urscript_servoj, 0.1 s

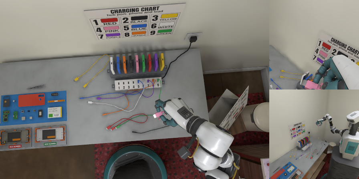R joints 49 55 127 81 -95 45, 443 -264 1347, 15 41 -90, 97 13 22, 4, tips 18 33 106, 18 60 108, 6 44 65, -10 43 58, -22 41 53. Torso joints 430. Base. Camera 434 -174 2091, 16 -5 -99, -34 -94 -1
servoj([0.8545, 0.9633, 2.2156, 1.4059, -1.6640, 0.7843])
rq_move(244)
set_thumb([0.018, 0.033, 0.106])
set_index([0.018, 0.060, 0.108])
set_middle([0.006, 0.044, 0.065])
set_ring([-0.010, 0.043, 0.058])
set_little([-0.022, 0.041, 0.053])
set_torso([0.430])
set_base([0.000, 0.000, 0.0000])

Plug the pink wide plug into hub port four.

servoj([0.9637, 0.8940, 2.1691, 1.4087, -1.7320, 0.7936])
rq_move(255)
set_thumb([0.018, 0.037, 0.104])
set_index([0.019, 0.055, 0.106])
set_middle([0.006, 0.044, 0.064])
set_ring([-0.010, 0.042, 0.058])
set_little([-0.021, 0.041, 0.053])
set_base([0.000, 0.000, -0.0002])
